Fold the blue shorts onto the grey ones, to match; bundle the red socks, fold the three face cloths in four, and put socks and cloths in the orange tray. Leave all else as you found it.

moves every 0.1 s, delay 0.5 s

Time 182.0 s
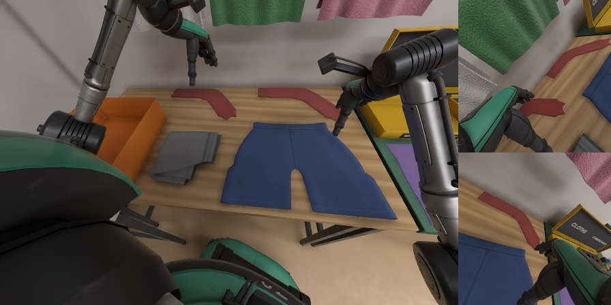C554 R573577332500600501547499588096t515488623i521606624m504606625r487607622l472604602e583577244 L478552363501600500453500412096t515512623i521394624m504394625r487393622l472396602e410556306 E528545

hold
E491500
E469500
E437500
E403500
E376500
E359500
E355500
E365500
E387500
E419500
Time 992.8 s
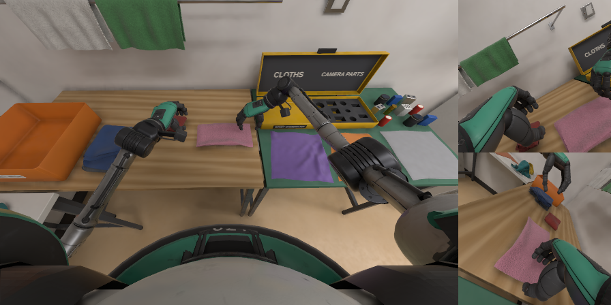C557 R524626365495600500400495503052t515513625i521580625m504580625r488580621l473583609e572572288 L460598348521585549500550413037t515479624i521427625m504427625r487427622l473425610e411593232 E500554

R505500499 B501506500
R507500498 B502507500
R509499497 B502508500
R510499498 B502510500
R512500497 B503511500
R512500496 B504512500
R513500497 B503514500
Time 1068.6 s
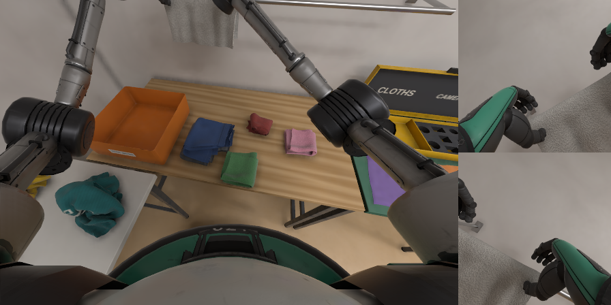C557 R502528412500564576514424564047t515516624i521578625m504578625r487579622l472580609e554549302 L455529420531565570487575436046t515484624i521423625m504422625r487422622l473420609e421552297 E500554

R500503503 L500502503
R500502502 L500502502
R500500501
hold
hold
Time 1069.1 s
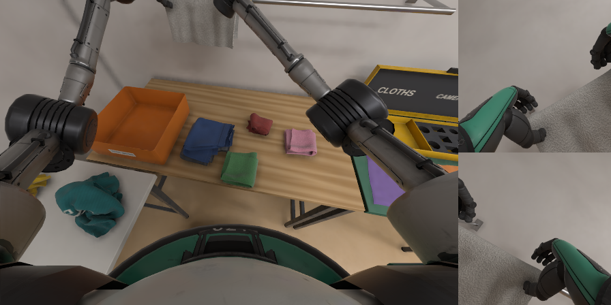C557 R503530414500564577514424564047t515516624i521578625m504578625r487579622l472580609e553549302 L455531422531565570487575436046t515484624i521423625m504422625r487422622l473420609e423552298 E500554

hold
hold
Rt500506500i500495500m500495500r500494500l500496500 Lt500494500i500504500m500505500r500505500l500505500
hold
Rm500495500l500496500 Li500504500m500505500r500505500l500505500
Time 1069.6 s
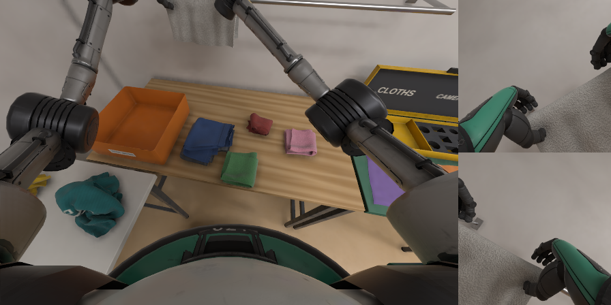C557 R503531415500564577514424564047t515516624i521578625m504578625r487579622l472580609e553549302 L455532423531565570487575436046t515484624i521423625m504422625r487422622l473420609e423551298 E500554

Rt500504500i500495500m500495500r500494500l500496500 Lt500496500i500504500m500505500r500505500l500505500
Rt500504500m500495500r500494500l500496500 Lt500497500i500504500m500505500r500505500l500505500
Rt500504500i500495500m500495500r500494500l500495500 Lt500497500m500505500r500505500l500505500
Rt500504500i500495500m500495500r500494500l500495500 Lt500496500i500504500m500505500r500505500l500505500
Rt500505500m500495500r500494500l500495500 Lm500505500r500505500l500505500
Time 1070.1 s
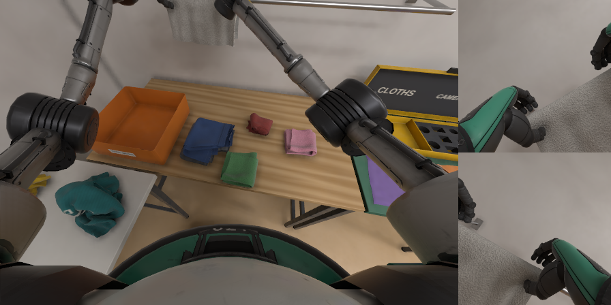C557 R503531415500564577514424564038t515521624i521573625m504574625r487574622l473577609e553549302 L455532423531565570487575436038t515479624i521426625m504426625r487426622l473424609e423551298 E500554

Rt500505500i500495500m500495500r500494500l500495500 Lt500496500i500504500m500505500r500505500l500505500
Rt500506500i500495500m500495500r500494499l500495500 Lt500496500i500504500m500505500r500505500l500505500
Rt500507499i500495500m500495500r500494499l500495500 Lt500495500m500505500r500505500l500505500
Rt500508499i500495500m500495500r500494500l500495500 Lt500495500i500504500m500505500r500505500l500505500
Rt500503499i500495500m500495500r500495500l500495500 Lt500494500i500504501m500506500r500505500l500505500
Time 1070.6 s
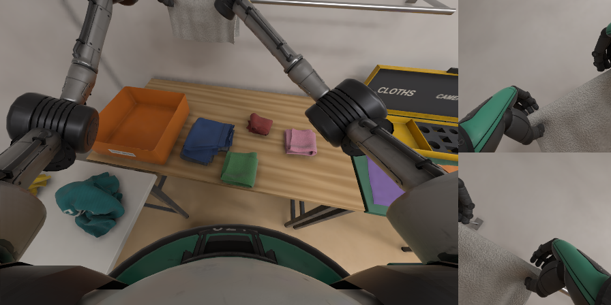C557 R503531415500564576514424564028t515524625i521567625m504567625r487565622l473570609e553549302 L455532423531565570487575436027t515475624i521432625m504433625r487434622l473431609e423551298 E500554

Ri500495500m500495500r500494500l500494500 Lt500495499i500504500m500506499r500505500l500505500
Ri500494500m500494500r501492499l500494500 Lt500497499i500505500m500507499r500506500l500505500
Ri500494499m500494499r501492499l500494500 Li500506500m501503499r500506500l500505500
Ri500493499m500493499r501496498l500494500 Li500506500r500507499l500505500
Ri500493499m500492499l500494500 Li500507499r500502499l500505500
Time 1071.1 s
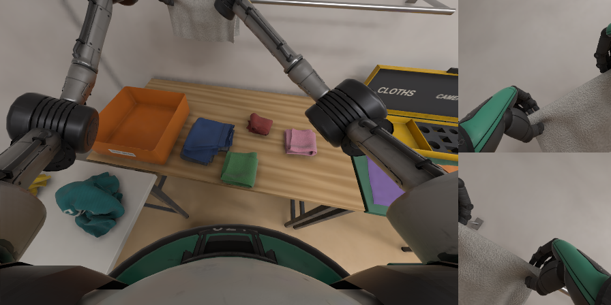C557 R503531415500564576514424564019t515525625i521560625m504559626r487558622l473563609e553549302 L455532423531565570487575436020t515473625i521437625m504439626r487441622l473439609e423551298 E500554

Ri499493499l500494500 L500501500i500509499l500505500
Rt500510498i499495498m500496497 Lt500492498i500506498m500504498r501504499l500501500
Rt501516497i499492497m501494496 Lt500487497i499508497m500506498r501503499
Rt501517497 L500502500500500500500t501482496i499510496m500507497r501504499l500500499
Lr501504498
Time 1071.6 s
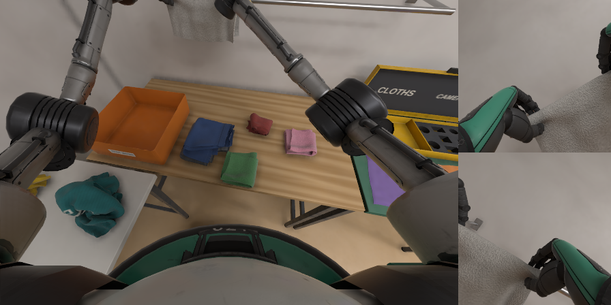C557 R503531415500564577514424564018t515522625i522555626m504555627r487555623l472554610e553549302 L455532423531565570486575436018t515474625i521441627m504441627r487446623l473446609e423551298 E500554

hold
L500501500
hold
hold
hold
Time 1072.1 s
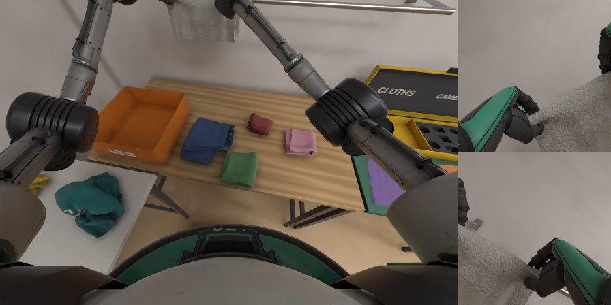C557 R503531415500564577513424564016t515523625i522555627m504555627r487555622l472550610e553549302 L455531423531565570486576436016t515473625i521442627m504442626r487446623l472448609e423551298 E500554

hold
hold
hold
hold
hold
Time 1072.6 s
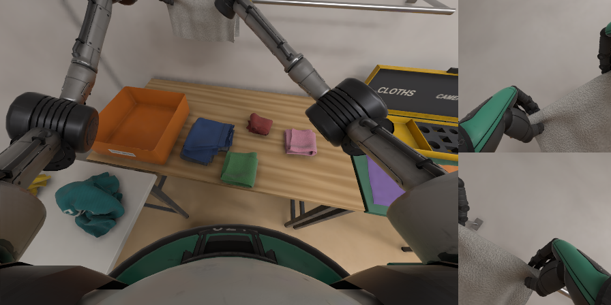C557 R503531415500564577513424564016t515524625i522555627m504555627r487555623l472550610e553549302 L455531423531565570486576436016t515473625i521442627m504442626r487446623l472449609e423551298 E500554

hold
hold
hold
hold
hold
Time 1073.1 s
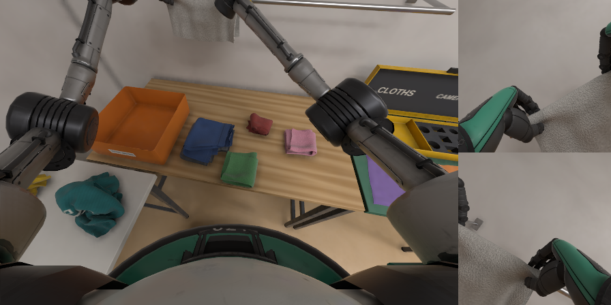C557 R503531415500564577513424564016t515524625i522555627m504555627r487555623l472550610e553549302 L455531423531565570486576436016t515473625i521442627m504442626r487446623l472449609e423551298 E500554

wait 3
R500500498 L500500499
R500499498e503498501 L499499498
R500498497 Li499511496
L499498497
R500497497 L499497497
R500496496 L498497496
R500495495 L498496496
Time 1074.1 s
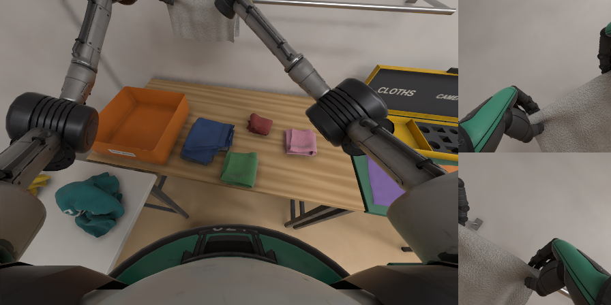C557 R503531414500564576513424564016t515524625i522555627m504555627r487555623l472550610e554548302 L455531423531565570486575436016t515473625i521442627m504441626r487446623l472449609e423551297 E500554

R500494495 L498495495
R500494495
R500493494 L498494494m500507497
R500493493 L497493493
R500493493t501518496i499492497m500493497 L497493493
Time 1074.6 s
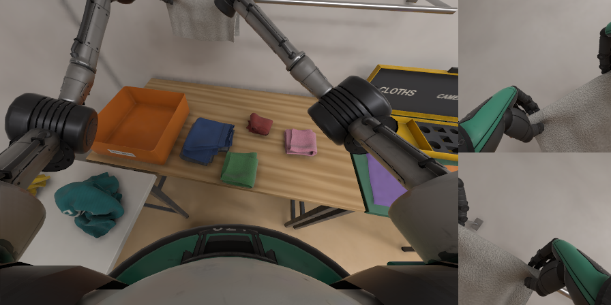C557 R503530414500565576513424564017t515523625i522555627m504555627r487555622l472549610e554548301 L455531422531565569486575436016t515473625i521442627m504441626r487446623l472449609e423551297 E500554

R500494494t501519496i499492497
R500497496t501519495i499493497m500493497 L498496496r500503499
hold
R501502503i499494498 L500500502t501490497i500506498
R501500501t500512497
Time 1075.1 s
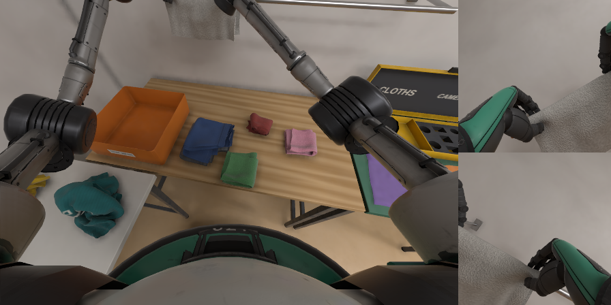C557 R503529413500564576514424564014t515524625i522552626m504554627r487554622l472549610e554548302 L455530421531565570486575436014t515472625i521443626m504442626r487447622l472449609e422552297 E500554

R501499499 L500499499r500501500
R501499499m500495498 L500498499m500503499
R500500499t500513497
L500499500
Rt501514496i500493498m501495498 Lr500501500
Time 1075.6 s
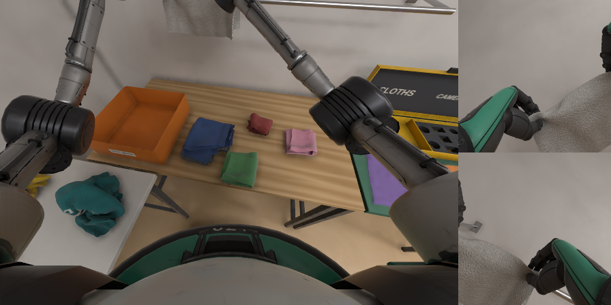C557 R503527412500564577514424564004t516531624i521550625m504551625r488552621l472549610e555548302 L454529420531565570487576436004t516466624i521447625m504446624r487450621l472449609e421552297 E500554

R500499500 Lt501489497
hold
Rt500515496i499493497m501495498 Li499507498
Ri499493497m500494498 Lr500501500
Lm501503499
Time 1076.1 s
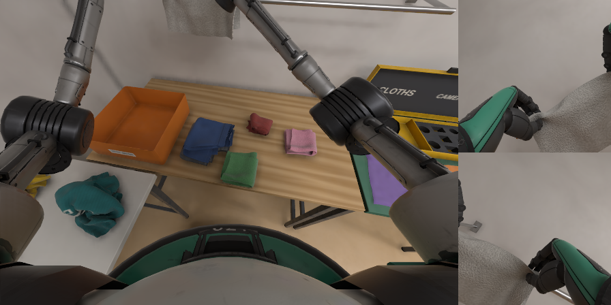C557 R503527411500564577514424564004t516531625i521550625m503550626r488552621l472549610e555548302 L454528420531565570487576436004t515466624i521447625m504447625r487451621l472449609e421552297 E500554

hold
hold
Lm500504499r500501500
hold
Lt501488497
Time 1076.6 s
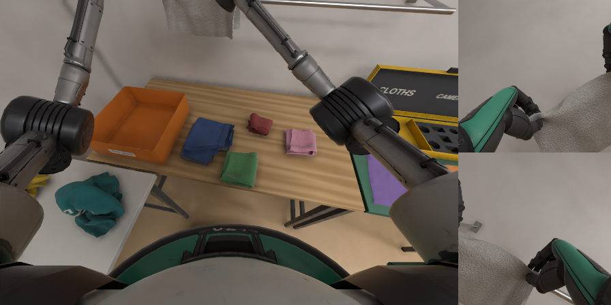C557 R503527411500564576514424564003t516531625i522549625m503549626r488552621l472549610e555548302 L454528420531565570487576436004t515466624i521448625m504447625r487452621l472449609e421552297 E500554

Li499507498
Lr500501500
Lt501487496i499508497
Li500509497m500504499
hold
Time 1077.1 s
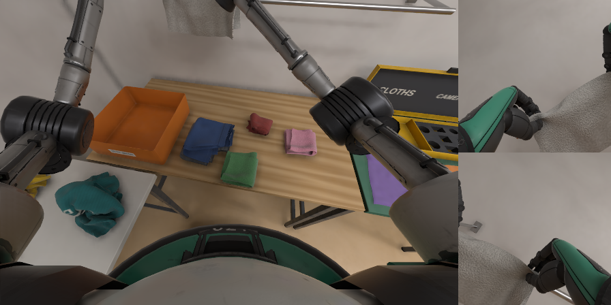C557 R503527411500564576514424564003t516531625i522549625m503549626r488552621l472549610e555548302 L454528420531565570487576436004t515466624i521448625m504447625r487453621l472449609e421552297 E500554

hold
Lt501486496m501505498
R500498498t501520494i498490496m502494497r500499500 L500498498t501481494i498511496m501506498r501501499
R499494492t502528489i497486493m502491495r500498499l500499499 L499493493t502473489i498516493m501508496r501502499
R497490486499500500500t502529489i497485493 L498488488t503472489
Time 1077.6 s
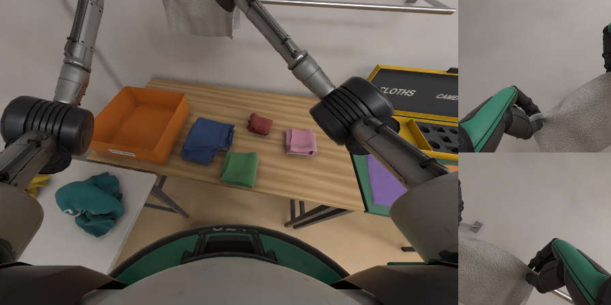C557 R503527411500564577514424564003t516531625i522549625m503549626r488552621l472549610e555548302 L454528420531565570487576436003t515466625i522448626m504448626r487454621l472449609e421552297 E500554

R496488483r500498499 L497486486i498516493m500508496
R496487482i494488495 L497487485499501500500
R497489483499500500500t502529489i494487494 L497488485t502472488
R497491484 L497489485499500500500t501471488m501509496
R497492484499500500500i494486494 L497491484i492514494
R497493483499499500500i500482492 L497492483499500500500
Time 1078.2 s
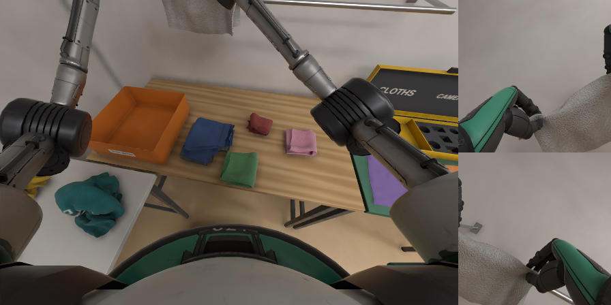C557 R502524407500565576514425564001t516532625i526548625m505549626r488551620l473548609e556549302 L453525417530565570487576436002t516466625i522449626m504449626r488456620l472449609e418553295 E500554

R497494482499499500500t505529489m500490495e505500500 L497494483
R498495481 L497494482499500500500t502470488i493515494m501509496
R498495481499499501500i497484493 L498495481
R498495481498499501500 L499495480499501500500
R499496481m503491495 L498496480498501500500i499517493
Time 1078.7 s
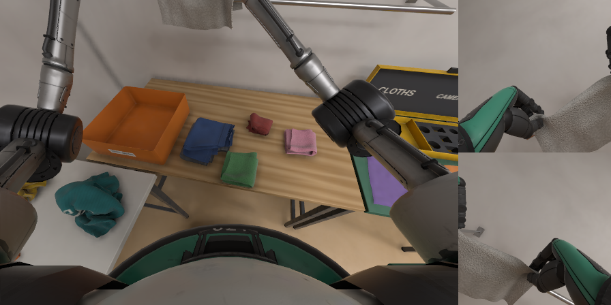C557 R500520398500566575514426565002t514533625i520550626m505549626r488550620l473548609e557550302 L451520408531566569487575435001t516466625i527450626m503449626r488456620l472449609e414555293 E500554

R500496482499499500500 L499497480498500500500
R501497483498499501500e507500499 L500497481498500500500
R501499484498499501500e511495500 L501499482498500500500
R502501484498498501500t504530488e514495500 L502501482498500500500
R504504485497498501500e513501499 L504505482497499500500
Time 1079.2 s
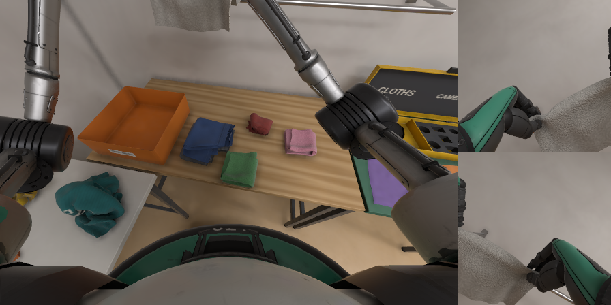C557 R499517388498567574513427567001t514532625i522549625m502549626r488549620l473548609e559551301 L450517399531567568486574434001t513466625i519449625m502450626r488456620l472449609e409557289 E500554

R507508485497498500500 L506507482497499500500e492505492
R508511485497498500500 L507510483497499500500
R510513485497498501500e508517492 L509513483497499500500
R511515486496498501500 L511515482496499500500
R513516487496498501500 L512516483496498501500
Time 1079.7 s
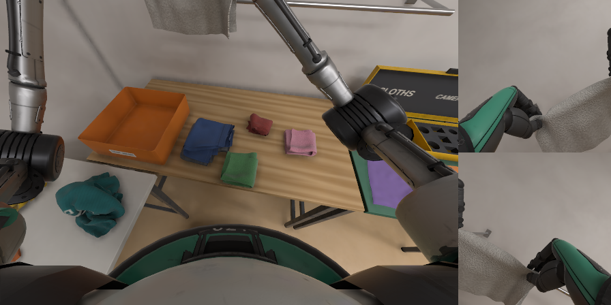C557 R499517380495569572513429569001t514532625i522549625m503549627r488549620l473548609e565551301 L450517389530569566487571431001t514466625i522450626m502450626r488456620l472449609e405560284 E500554

R513517487496497501500 L513517484496498501500
R513517488496497501500 L513518484495498500500
R513517488496498501500 L513518484495499500500
R514518489495498501500 L513517485495499500500
R515518489495497501500 L514518485495498500500
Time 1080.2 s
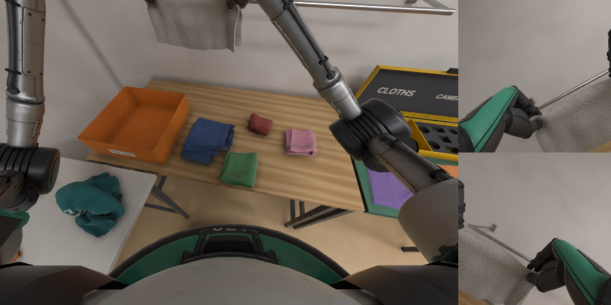C557 R504524372491573568511433573001t514532625i522549625m503549627r488549620l473548609e570559297 L455524379529573563489567427001t514466625i522450626m502450626r488456620l472449609e403564280 E500554

R515519489495497501500 L515520485495498500500
R516520489495497501500 L516521484495498500500
R517522490494497500500 L516521484495498500500
R517522491494497500500 L516521486495498500500
R516521491495497501500e522506482 L516522487494498500500
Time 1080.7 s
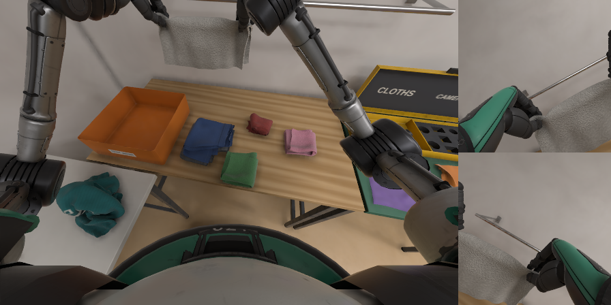C557 R511534365487578562509439579001t514532625i522549625m503549626r488549620l473548609e579566291 L461534371526577558492561421001t514466625i522450625m502450626r488456620l472449609e404569277 E500554

R516521492495497501500 L516522488494498500500
R516521494495497501500 L516521490495499500500
R515520495496498501500 L515519492496499500500
R514518496496499500500 L513518493496499500500
R513517496496499500500 L513518494496499500500
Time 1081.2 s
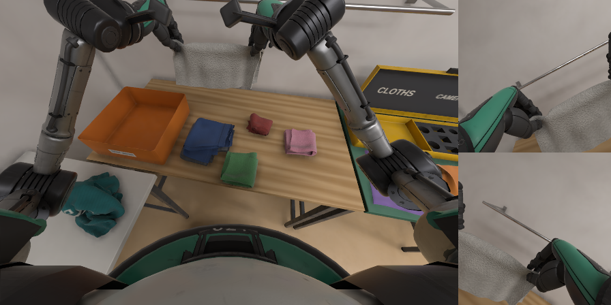C557 R519545360483583553505447584001t514532625i522549625m503549626r488549620l473548609e589571282 L469545363524582551495554416001t513466625i521450625m502450626r488456620l472449609e407574274 E500554

R513517497496499500500 L512517495496499500500
R513517497497499501500 L512517495497499500500
R512517497497499500500 L512516495497499500500
R511516497497499500500 L512516496497499500500
R511515498497499500500 L510515497497500500500
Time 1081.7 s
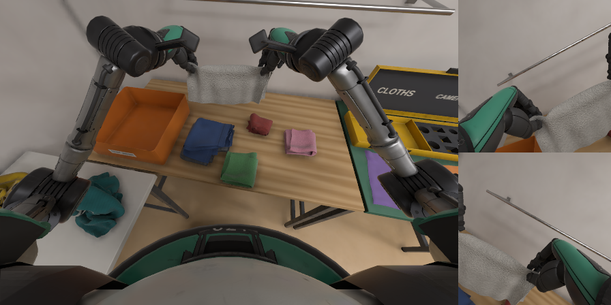C557 R527556357479586546502453588001t514532625i522548625m503549626r488549620l473548609e598573273 L477556358523586545497547412001t513467625i521450625m502450626r488456620l472449609e411579273 E500554

R511515498497499500500 L510516497497500500500
R510514498498499500500 L509515497
R508512498498500500500 L508512497498500500500
R505506499 L505506498499500500500
hold
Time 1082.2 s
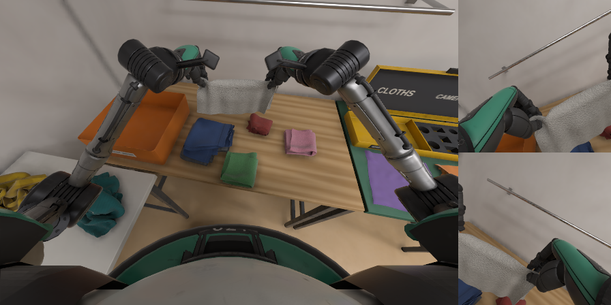C557 R533565355478589541501458591001t514532625i522548625m503549626r488549620l473548609e603574265 L483565355523589540499542409001t513467625i521450625m502450626r488456620l472449609e415582272 E500554

R500500500
hold
hold
B500499499
B498494496
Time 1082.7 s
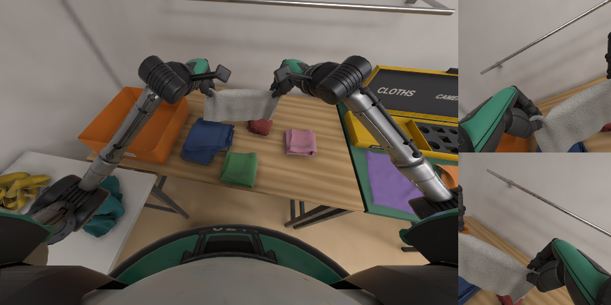C557 R537571354478590538500461592001t514532625i522548625m503549626r488549620l473548609e606574261 L487571354523590538499539408001t513467625i521451625m502450626r488456620l472449609e417584271 E500554

B496484489
B493474482
Lm502509496 B490466477
B488460472
B487456469
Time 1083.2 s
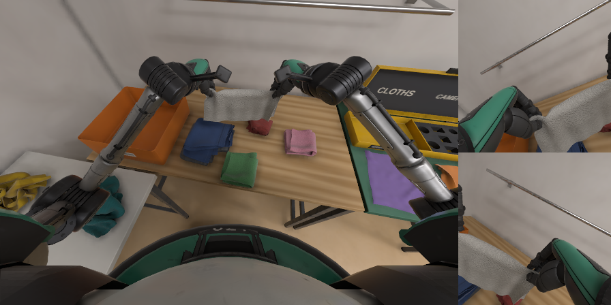C557 R537571354478590538500461592001t514532625i522548625m503549626r488549620l473548609e607574261 L487571354523590538499539408001t513467625i521451625m502450626r488456620l472449609e418584271 E500554

Lt505468487 B487455468
B487456469
B488459471
B490465475
B492472480
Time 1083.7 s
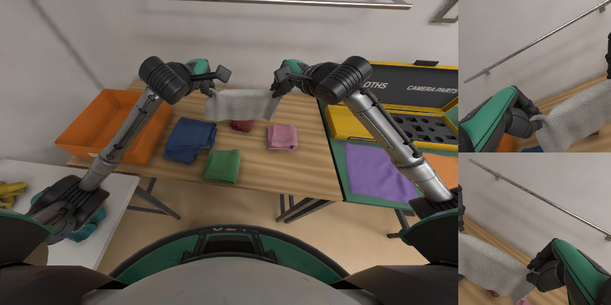C557 R537571354478590538500461592001t514532625i522548625m503549626r488549620l473548609e609574259 L487571354523590538499539408001t514467625i521451625m503451626r488456620l472449609e419584271 E500554

B495481487
B498491494
hold
hold
hold
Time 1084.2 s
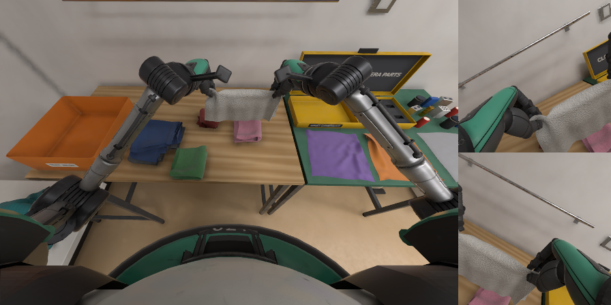C557 R537571354477590538500461592001t514532625i522548625m503549626r488549620l473548609e606574260 L487571354522590538499539408001t514467625i521450625m503451626r488456620l472449609e417584272 E500554

hold
hold
hold
hold
hold
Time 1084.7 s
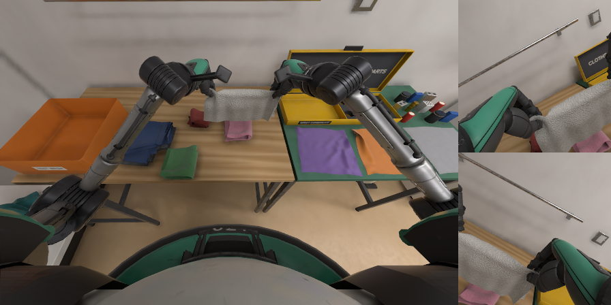C557 R537571354478590538500461592001t514532625i522548625m503549626r488549620l473548609e607574261 L487571354523590538499539408001t514467625i521450625m503451626r488456620l472449609e417584271 E500554

hold
hold
hold
hold
hold
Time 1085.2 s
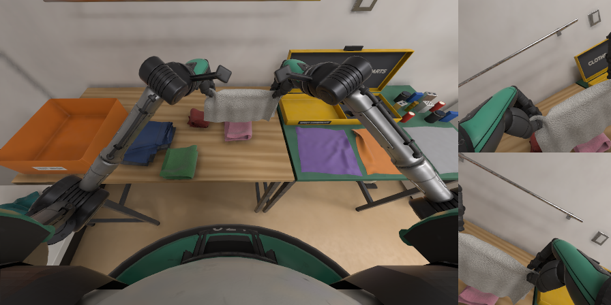C557 R537571354478590538500461592001t514532625i522548625m503549626r488549620l473548609e606574261 L487571354523590538499539408001t514467625i521450625m503451626r488456620l472449609e417584271 E500554

hold
hold
hold
hold
hold
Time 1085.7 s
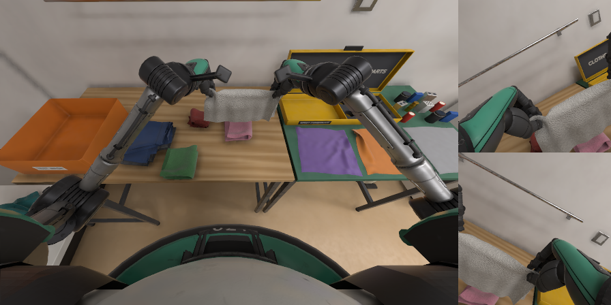C557 R537571354478590538500461592001t514532625i522548625m503549626r488549620l473548609e606574261 L487571354523590538499539408001t514467625i521450625m503451626r488456620l472449609e417584271 E500554

hold
R501511497499500500500 L501512497499500500500
R503523494498500500500 L503523495498500500500
R503528493498500500500 L504528494498500500500
R503527494498500500500 L503527494498500500500
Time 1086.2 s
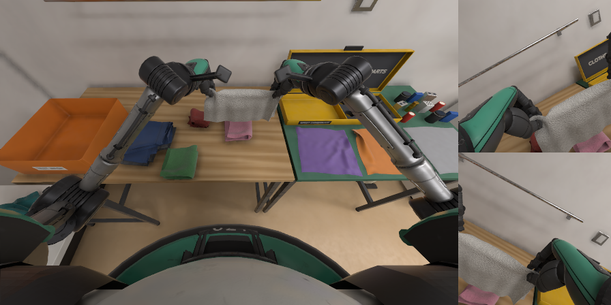C557 R537571354478590538500461592001t514532625i522548625m503549626r488549620l473548609e606574261 L487571354523590538499539408001t514467625i521450625m503451626r488456620l472449609e417584271 E500554

R503526495 L502526495
R503525495498500500500 L502525496498500500500
R502523496 L502524496
R502522497 L502522497
R501521498499501500500 L501521497499500500500
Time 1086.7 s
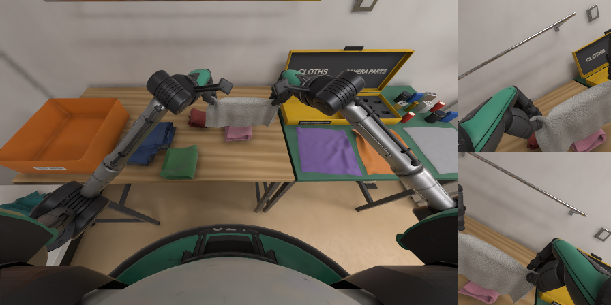C557 R538580352478591536500463593001t514532625i522548625m503549626r488549620l473548609e607576256 L488580352523591536499537407001t514467625i521450625m503451626r488456620l472449609e416587266 E500554

R501521498 L500520498
R500519499 L500520499e497501494
R500518500 L500518501
R500517501 L500517501
R500516501 L500516501
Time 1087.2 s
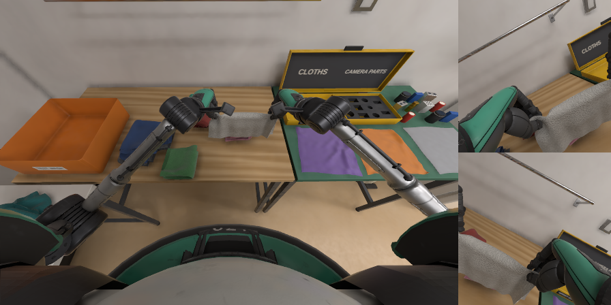C557 R539593350478591534500465594001t514532625i522548625m503549626r488549620l473548609e608578250 L489593350523591534499535406001t514467625i521451625m503451626r488456620l472449609e416590260 E500554

R500514501 L500514501
R500514501 L500514500
R500514500 L500514499
R500513498501500500500 L500514498501500500500
R500512494502500500500 L500512494502500500500
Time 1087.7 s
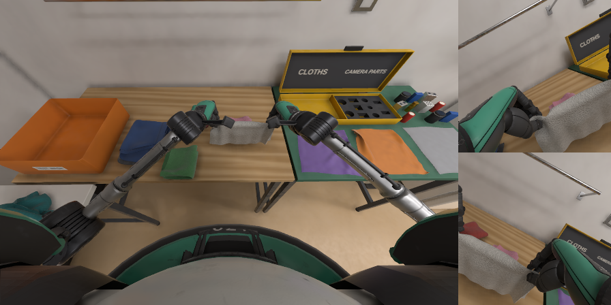C557 R539603350478592533501466594001t514532625i522548625m503549626r488549620l473548609e606580247 L490603350522592533499534406001t514467625i521451625m503451626r488456620l472449609e415591257 E500554

R500513489503500500500e503501487 L500512490503500500500
R500512486504500500500e503501484 L499511486504500500500
R500511484504500500500e501502481 L500512484504500500500
R500511484503500500500e499503480 L500512484503500500500
R500512484503500500500 L500512484503500500500
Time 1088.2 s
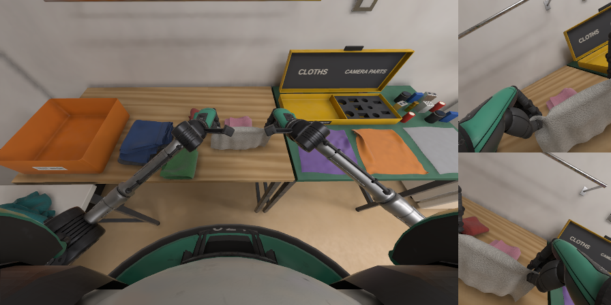C557 R539610350478591534501465594001t514532625i522548625m503549626r488549620l473548609e605582244 L490611350522591534500535406001t514467625i521451625m503451626r488456620l472449609e415592254 E500554

R500513485 L500513484
R500513485502500500500 L500513484502501500500
R500513484502500500500 L500513484502501500500
R500512484502500500500 L500513484502500500500
R500512484502500500500 L500512484502500500500
